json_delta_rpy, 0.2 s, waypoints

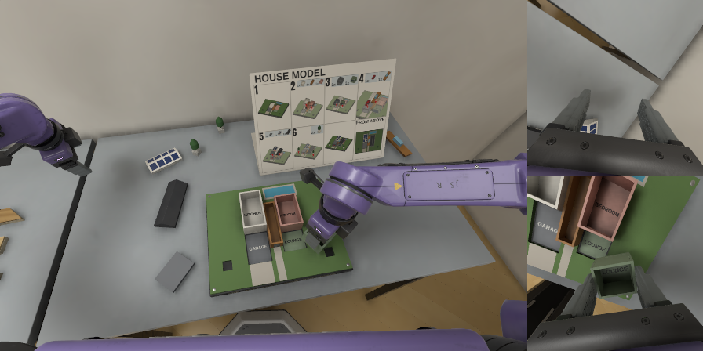R 334 -141 899, 5 2 -100, 67 -74 2, 59. L 545 483 932, 31 16 -94, 81 46 35, 76. Base. Head -1 55. Camera 122 -2 1435, 57 -1 -82, -3 -100 0

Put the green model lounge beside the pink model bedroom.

{"right": {"position": {"x": 0.0, "y": 40.1, "z": -11.3}, "rotation": {"roll": -0.5, "pitch": 2.6, "yaw": -27.7}, "grip": 0.52}, "left": {"position": {"x": -0.2, "y": -0.5, "z": -0.1}}, "base": {"forward": 0.3, "left": 0.0, "turn_left": 0.1}}
